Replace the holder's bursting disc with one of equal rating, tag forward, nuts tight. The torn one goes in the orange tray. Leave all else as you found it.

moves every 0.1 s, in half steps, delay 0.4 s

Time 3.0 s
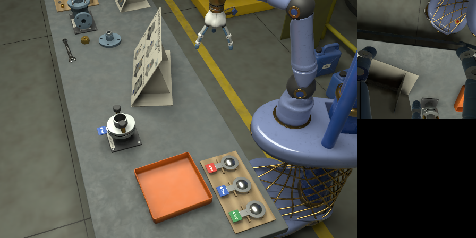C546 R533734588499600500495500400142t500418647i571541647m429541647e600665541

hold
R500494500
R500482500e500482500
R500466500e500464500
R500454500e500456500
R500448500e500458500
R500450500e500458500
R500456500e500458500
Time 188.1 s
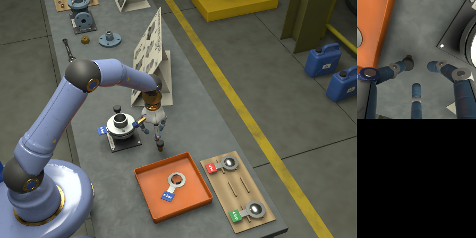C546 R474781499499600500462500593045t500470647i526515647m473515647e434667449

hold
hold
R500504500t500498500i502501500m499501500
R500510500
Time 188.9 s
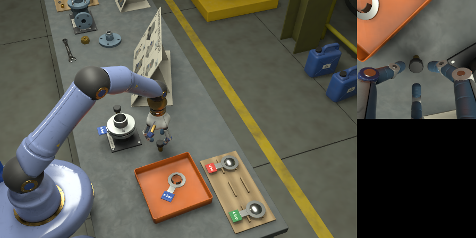C546 R478785496500600501431499572046t500469647i527516647m473516647e439670446

R500516500
R500510500
hold
hold
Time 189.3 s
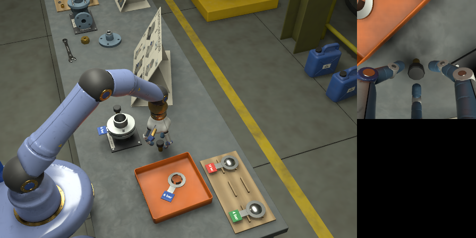C546 R478791496499600500431500572048t500468647i528516647m473516647e441673448

hold
Rt500506500i495497500m504497500
hold
Rt500506500i495497500m504497500
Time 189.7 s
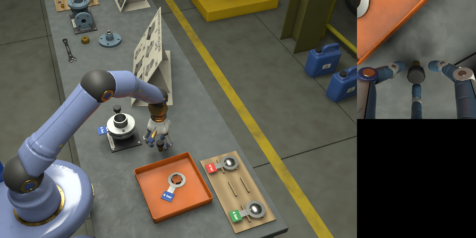C546 R478793496499600500431500572048t500468647i528516647m473516647e442675449

Rt500506500i495497500m505497500
Rt500506500i495497500m505498500
Rt500506500i495497500m505498500
Ri495497500m505497500
Rt500505498i494497498m505497498
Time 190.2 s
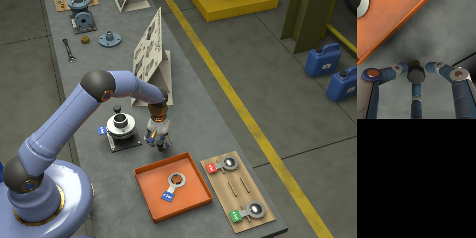C546 R478792496499600500431499572037t500475647i523513647m477513647e442675449

Rt500511495i486492493m513492493
Rt500517491i479488487m521488487
Rt500518491i478487486m522487487
hold
hold
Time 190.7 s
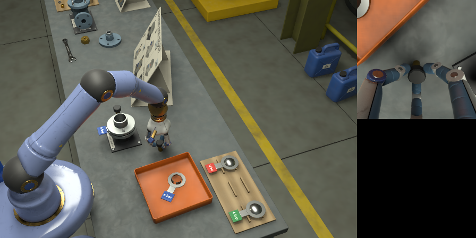C546 R478792496499600500431500572028t500479648i519511648m480512648e442674449

R500488500500490500500
R499476499500474500500
R490460498500452500500
R479444501500432500500e483466475
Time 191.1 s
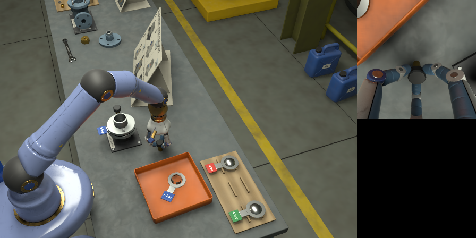C546 R478793496499600500431499572026t500481646i518511647m481511646e442675449

R459432503500418500500e474456469
R443428503500410503500e470452465
R430428504500406503500e467452465
R422430507500404503500
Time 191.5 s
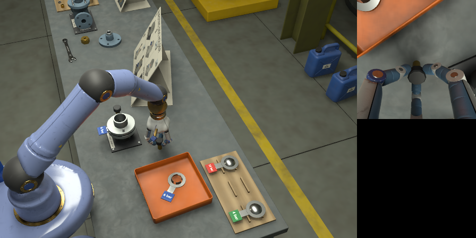C546 R478788496500600500419500558026t500481647i518511647m481511646e441672446

R417436511499404501500
R417444514499406501500
R424456518500412503500
R434468520500422503500
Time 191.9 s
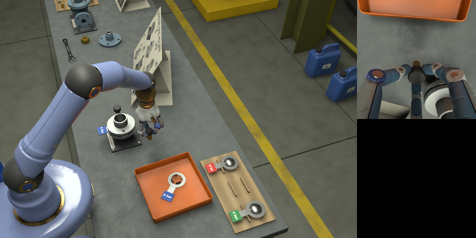C546 R466773497500600500400500497026t500481647i518511647m481511646e435662439

R454480515500442503500
R471488510500464503500
R486494505499484501500m522489487
hold
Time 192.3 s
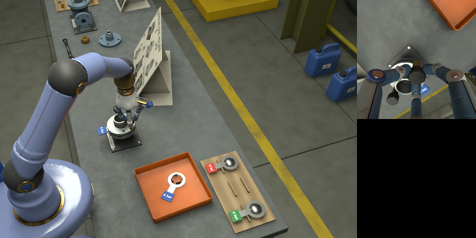C546 R449761500501600500425501434026t500481647i518511647m481511646e428655434

R500500500501500501500
R501500499501500501500
hold
hold
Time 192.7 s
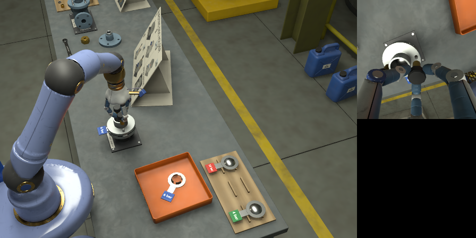C546 R442758502500600500449500414026t500481646i518511647m481511646e426654433

R500504500
R500508500
R500516500
R500524500
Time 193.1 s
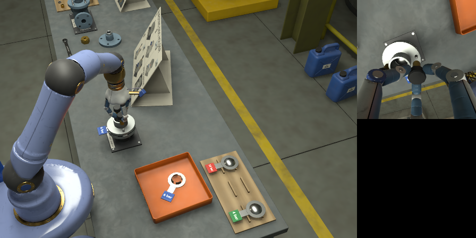C546 R442758502500600500449500414026t500481646i518511647m481511646e427654433

R501528499
R500526500
R500522500
R501518501
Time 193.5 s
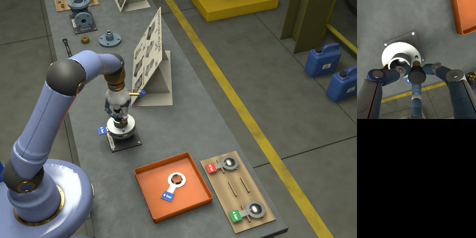C546 R442760502499600500449500414026t500481646i518511647m481511646e428655434

R500514500
R500510500
R500506500
R500504500
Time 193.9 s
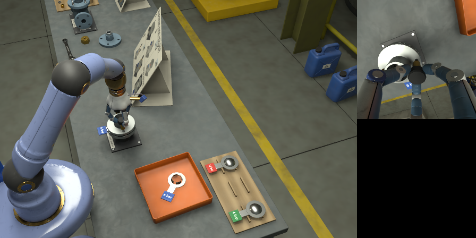C546 R442766502499600500449500414026t500481646i518511647m481511646e430657436

hold
hold
R500500500500546500500
R500500500500592497500
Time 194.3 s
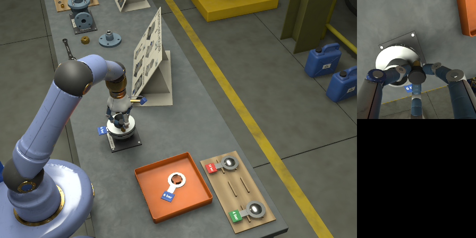C546 R442768502499600500449500414026t500481646i518511647m481511646e431658437

R500500500500612497500
R500500500500614500500
R500500500500614500500
R500498500500612497500
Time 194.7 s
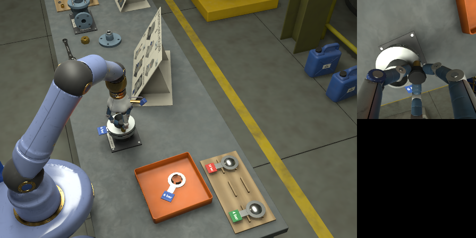C546 R442769502499600500438500421026t500481646i518511646m481512646e430658438

R500498500500612497500
R501500501500612500500
R501498501500614500500t500516492i477489487m520487488
R501498501501614499500
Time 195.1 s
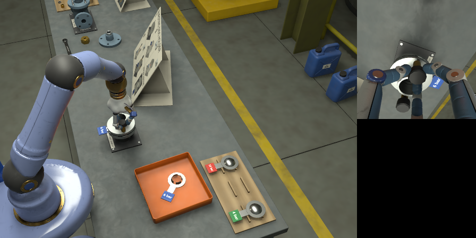C546 R442769502499600500400499493026t500481646i519510646m482512646e424655441

R500498503500614497500
R501498501500612497500
R503498503501612499500e471498519
R503498503501612499500i476491487m519487489
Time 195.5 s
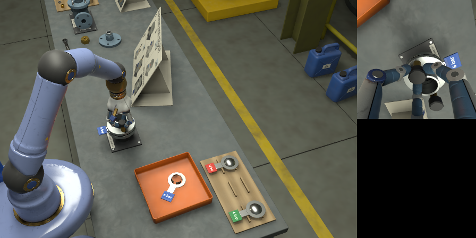C546 R442769502499600500428500569026t500481646i519510647m482512646e419654444

R503498503499614499500
R504498502499614499500
R504498502500614497500
R504498502500612497500
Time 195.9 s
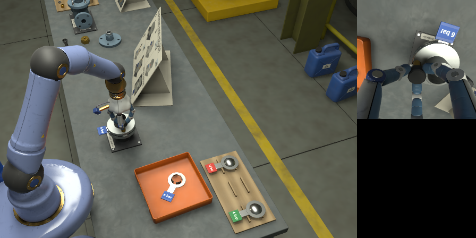C546 R442769502499600500503500600026t500480647i519510646m482511646e413653447

R503498500501612499500
R503498500501612499500
R504498499499614499500
R504498499499614499500
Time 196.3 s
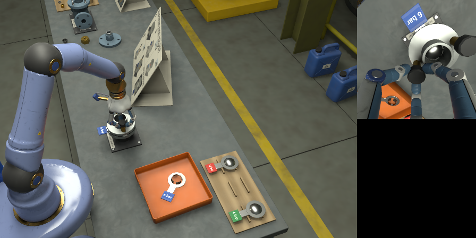C546 R442769502499600500577501564026t500480647i518510646m481510646e408653450

R504498499499614499500t500518491i479490488m521490488
R501498499499612499500
R501498499499614499500
R501498499499612499500
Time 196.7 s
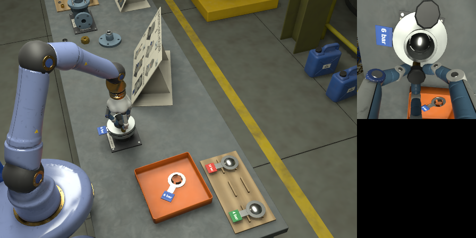C546 R442769502499600500599501486026t500480647i518510646m481510646e404654453

R501498499499612499500
R501498499500612497500e468512521
R501498499500614497500
R501498499500606500500
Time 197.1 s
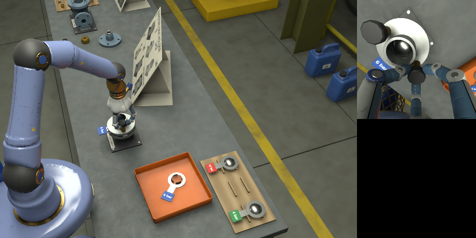C546 R442769502499600500556500417026t500480646i517510646m481510646e399655456

R501498499500566500500
R500498500500524500500
Rt500516492m523488487
hold
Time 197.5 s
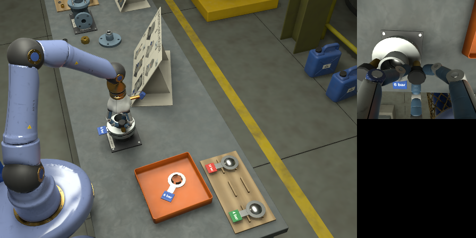C546 R442769502500600500476500403026t500480646i517511646m480511646e393657460

Rt500512495i484491492m517491492
Rt500504499i494497498m506497498
Rt500499500i501500500m499500500
Ri501501500m499501500
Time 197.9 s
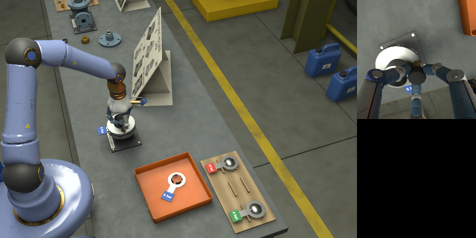C546 R442769502499600500448500414026t500481646i517511646m481511646e391658461

Rt500498499i501501499m499501499
Rt500498499i501501499m499501499
Rt500494500i504502500m496502500
Ri505502500m496502500
Rm498501500
Rt500498500i502500500
R500500500500492500500
R501500499500454500500
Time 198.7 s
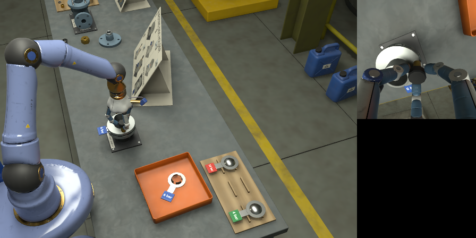C546 R442769502500600500449500414034t500476646i521513646m477513646e391658461

R501500499500412500500
R501498499500392500500
R500498500500388500500
R500498500500388500500
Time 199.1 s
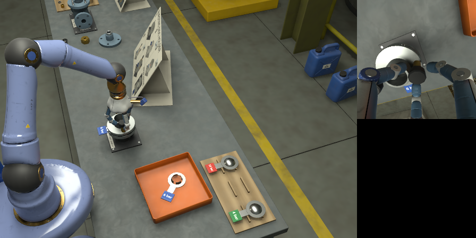C546 R442769502499600500451500413041t500472646i524514646m475514646e391658461

R500498500501388501500
R500500500501386501500
R500500500500386500500
R500498500500388500500
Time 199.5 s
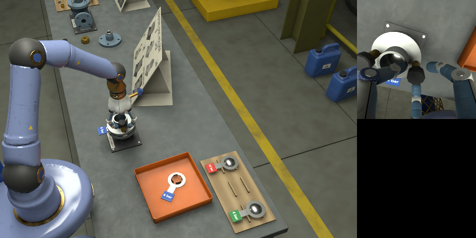C546 R442769502500600500521500402041t500472646i525514646m475514646e396656458

R500498500500388503500
R501500499500388503500
R500500500500388500500
R500498500500388500500
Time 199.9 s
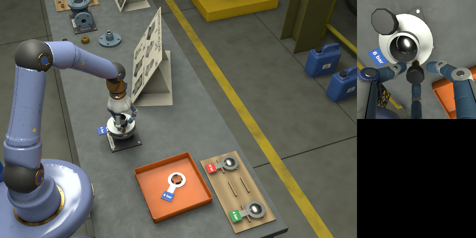C546 R442769502500600500587500451041t500472646i525514646m475514646e402654454

R500498500500386503500
R500500500500386503500
R500500500501388501500
R500498500500388500500
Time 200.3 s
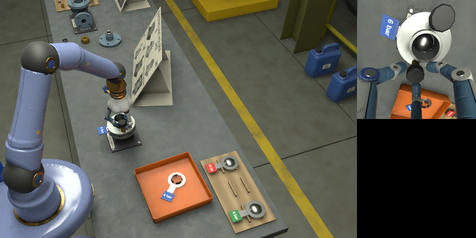C546 R442769502500600500595500531041t500472646i525514646m475514646e407653451

R500498500500388500500e516502491
R500500500499388501500
R500500500500388503500
R501500499500386503500
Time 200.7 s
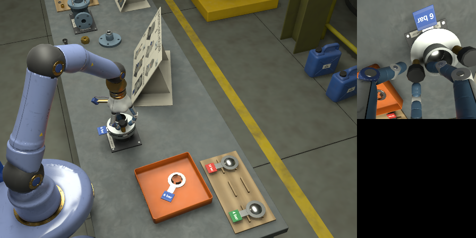C546 R442769502500600500540500592041t500472646i525514646m475514646e412653448

R501500499500388500500
R497500500500388500500
R497500500500388503500
R500498500500388503500
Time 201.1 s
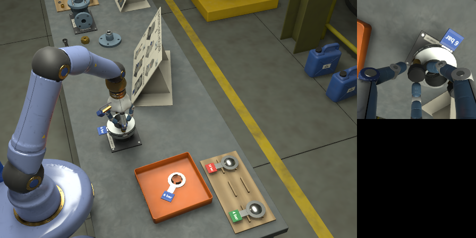C546 R442769502500600500459500591041t500472646i525514646m475514646e416654445

R503498500501388501500
R500500500500388500500
R499500499500388500500
R500500500501388501500
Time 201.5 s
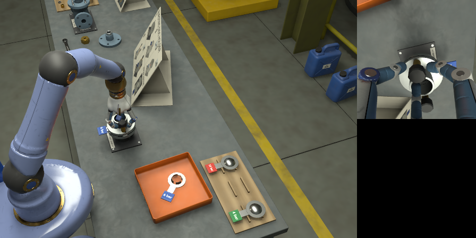C546 R442769502500600500405500530041t500472646i525514646m475514646e421655442

R500500500500394503500e525510488
R500500500500434500500
R499500501500476500500
hold
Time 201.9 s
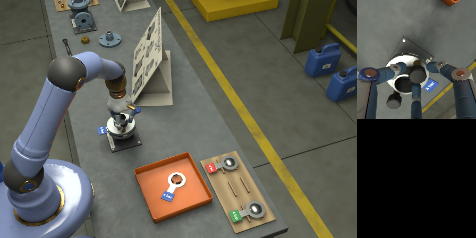C546 R442768502500600500413500450041t500472646i525514646m475514646e427656439

hold
Rt500502500i498499500m502499500
Rt500504500i497498500m504498500
Ri497498500
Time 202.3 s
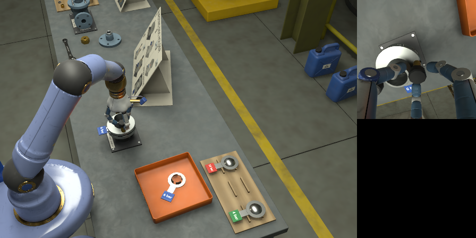C546 R442768502500600500449500414041t500472646i525514646m475514646e430658437

Rt500504500i497498500m504498500
Rt500504500i496498500m504498500
Rt500504500m504498500
Rt500504500i501500500m499501500
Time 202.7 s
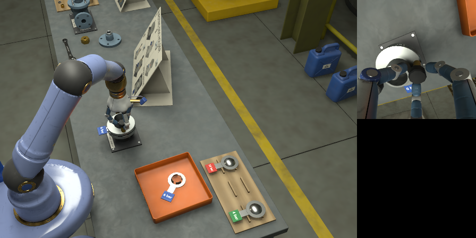C546 R442768502500600500448500414036t500475646i523513646m477513646e430658437

Rt500504500i501501500
Rt500503499i494497498m507496498
Rt500509496i486492494m515491494
Rt500515492i479488489m522487488
Rt500516492i479488489m522488488
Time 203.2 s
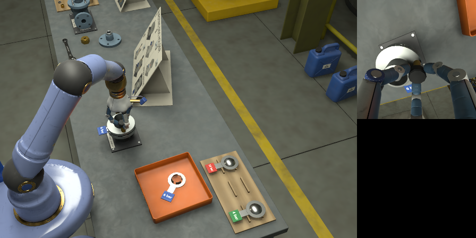C546 R442768502500600500448500414030t500480647i521512647m479512647e430658437

R501498499500506500500t500513494i482491491m518490490
R501498499500546500500t500510495i486492493m515492492
R501498499501588499500
R500498500500608497500t500512494i484491492m517490491
R500498500499614499500t500513493i481490490m519489489
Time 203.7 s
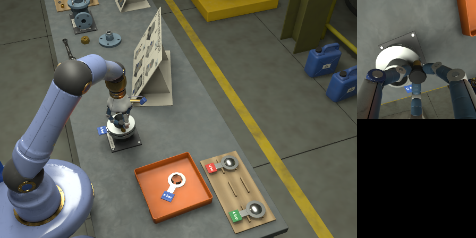C546 R442768502500600500448500415026t500481646i519510646m481511646e430658437

R500498500500614500500t500515492i479489488m521487488
R500498500501612499500i479490489
R500498500500612497500t500515493m520487489
R500498500499614499500
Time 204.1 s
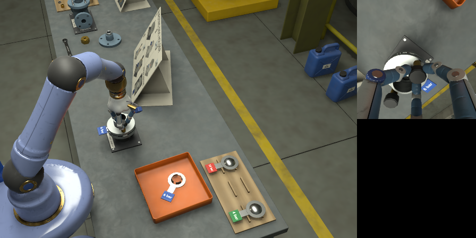C546 R442768502500600500407500462026t500481646i519510646m481511646e426656439

R500498503500614500500
R500498503501612499500
R501498501500612497500
R501498501499614499500
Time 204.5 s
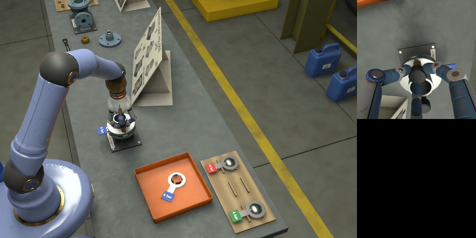C546 R442769502500600500410500544025t500481646i520509646m482511646e421655442

R501498501500614500500
R501498501501612499500
R503498503500612497500e471500519
R503498503499612499500i478492488m518487489
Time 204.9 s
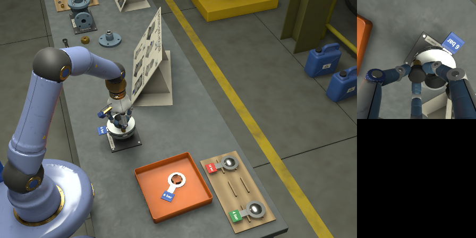C546 R442769502500600500472500596026t500480646i520509646m482510646e416654445

R503498503499614499500
R504498502500614497500
R503498500500612497500
R503498500501612499500i479493490m519489489
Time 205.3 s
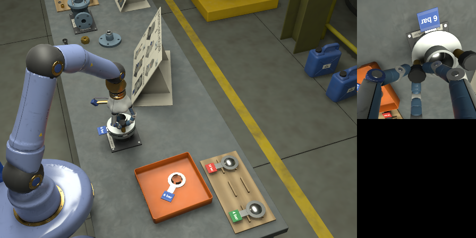C546 R442769502499600500553500585026t500480646i520508646m482510646e411653448

R503498500500614500500
R503498500499614499500
R503500500499612499500
R503500500499612499500t500517492i481491490m521490489
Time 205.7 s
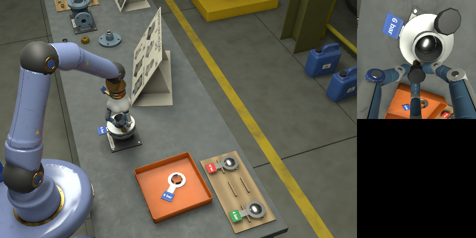C546 R442769502499600500598501518026t500480646i519509645m481509646e406654451

R503498497499612499500
R501498499499614499500
R501500499499614499500e468510521
R501500499499612499500
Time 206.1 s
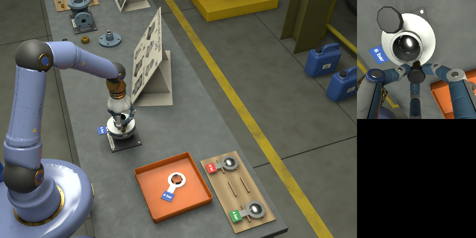C546 R442769502499600500579501439026t500480646i518510645m480508646e402654454

R501500499499612499500
R501500499499606499500i482489490m521488488
R501498499499566499500
R501498499500524500500
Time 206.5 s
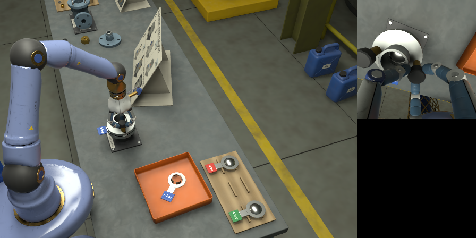C546 R442769502499600500497500400026t500480646i518510646m480509646e394657459

Rt500513494i484491492m518490491
Rt500515492i482490490m520489488
Rt500512494i486491492m517491491
Rt500504499i495497498m506497498
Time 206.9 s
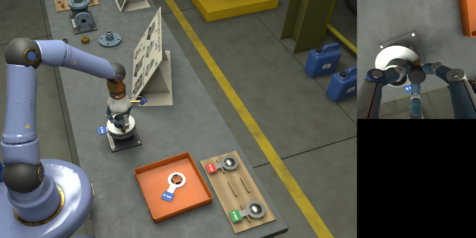C546 R442769502500600500449500414025t500481646i518510646m480509646e391658461

Rt500499500i501500500m499500500
Rt500499500i501500500m499500500
R500500500t500498500i501501500m499501500
Rt500498500i502501500m499501500
Rt500494500i504503500m497503499
Ri504503500
Rt500496500
Rm500501500
R500500500500492500500
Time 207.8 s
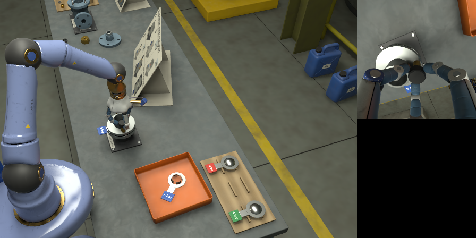C546 R442769502499600500449500414032t500477646i521511646m477511647e391658461

R500500500500454500500m500501500
R500500500500412500500
R501498499500392500500
R501498499500388500500
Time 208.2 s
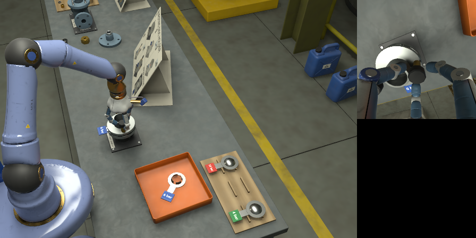C546 R442769502499600500449500414040t500472646i524514646m475514646e391658461

R500498500501386501500
R500498500501386501500
R500500500501388501500
R500500500500388500500
